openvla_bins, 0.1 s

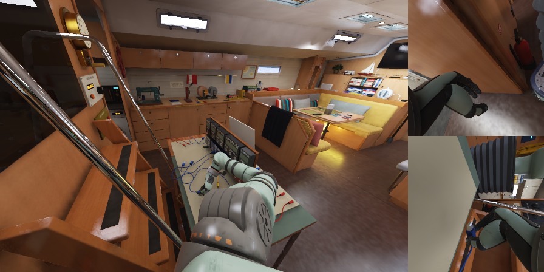R -20 304 736, -62 67 42, -11 46 -88, 4, tips 13 28 104, 13 51 106, 6 38 53. L -239 973 77, -3 88 48, 91 23 -36, 22, tips 12 -22 104, 18 -57 105, 4 -57 105. Base. Head -75 27. Camera 1511, 3 -88 -47

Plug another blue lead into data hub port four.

126 132 130 128 122 125 0 128 128 128 128 128 128 128 128 128 128 128 128 128 128 128 72 128 128 128 128 128 128 128 128 128 128 128 128 128 128
